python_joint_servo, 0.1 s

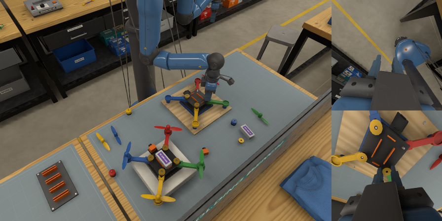R joints -1 -13 120 0 -107 167, 350 -213 883, 0 0 -100, -23 97 0, 25. L joints 67 -9 121 0 -112 -57, 191 480 910, 0 0 -100, 18 -98 0, 33. Torso joints 748. Base. Camera 437 -993 1720, -23 58 -78, 93 38 0
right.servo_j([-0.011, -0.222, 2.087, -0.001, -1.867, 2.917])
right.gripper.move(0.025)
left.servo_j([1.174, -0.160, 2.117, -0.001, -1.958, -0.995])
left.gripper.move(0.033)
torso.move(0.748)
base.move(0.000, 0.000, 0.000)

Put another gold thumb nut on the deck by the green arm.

right.servo_j([-0.011, -0.222, 2.085, -0.002, -1.867, 2.917])
right.gripper.move(0.040)
